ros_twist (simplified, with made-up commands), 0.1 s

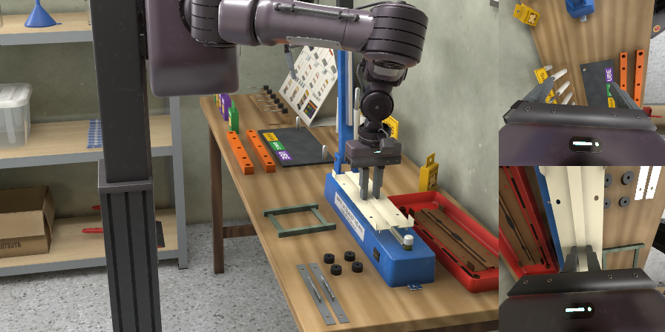R 410 -133 113, 0 0 -100, -100 0 0, 17. L 413 304 280, 19 -11 -98, -94 27 -22, 110. Base. Camera -105 -1372 726, 18 91 -38, 98 -20 -1

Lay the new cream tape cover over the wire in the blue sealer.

right_twist: {linear: {x: 0.042, y: -0.002, z: -0.048}, angular: {x: 0.00, y: 0.00, z: 0.00}}
right_gripper: {position: 0.014}
left_twist: {linear: {x: -0.003, y: -0.002, z: 0.002}, angular: {x: 0.00, y: 0.00, z: 0.00}}
left_gripper: {position: 0.110}
cmd_vel: {linear: {x: 0.000, y: 0.000}, angular: {z: 0.00}}
